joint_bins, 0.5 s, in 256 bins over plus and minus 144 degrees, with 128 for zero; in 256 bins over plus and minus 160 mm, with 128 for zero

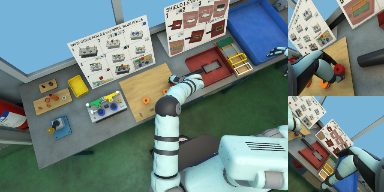R joints -18 97 77 118 147 -123 76, 321 -393 347, 0 0 -100, 100 0 0, 81, tips 13 -10 103, 18 89 104, 3 89 105. L joints 123 5 -118 76 113 -79 148, 513 -76 26, 0 0 -100, -86 -51 0, 16, tips 13 -19 105, 12 -59 105, 5 -37 58. Torso joints 231. Base. Camera 243 240 966, 28 -13 -95, -42 -91 0

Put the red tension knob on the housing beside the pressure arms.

128 128 128 128 128 128 128 255 128 128 128 128 128 128 128 128 128 132 131 130 130 131 126 126 5 128 128 128 128 128 128 128 128 126 128 128 128 128
